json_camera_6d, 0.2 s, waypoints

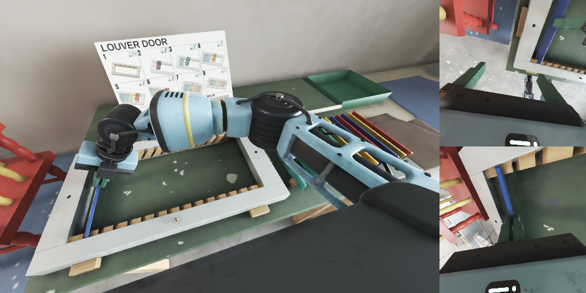R -324 96 396, -60 68 43, 74 24 63, 5. L -396 123 195, 0 63 77, 96 -22 18, 110. Base. Camera 1258, 0 -63 -77
{"right": {"position": [-0.324, 0.096, 0.396], "rotation": [-0.321, -0.695, 0.643, 0.735, 0.245, 0.632], "gripper": 0.005}, "left": {"position": [-0.396, 0.123, 0.195], "rotation": [-0.278, -0.742, 0.610, 0.960, -0.215, 0.177], "gripper": 0.110}, "base": [0.000, 0.000, 0.000]}

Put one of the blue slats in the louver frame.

{"right": {"position": [-0.327, 0.099, 0.398], "rotation": [-0.321, -0.695, 0.643, 0.736, 0.245, 0.632], "gripper": 0.000}, "left": {"position": [-0.396, 0.123, 0.195], "rotation": [-0.278, -0.742, 0.610, 0.960, -0.215, 0.177], "gripper": 0.110}, "base": [0.000, 0.000, 0.000]}
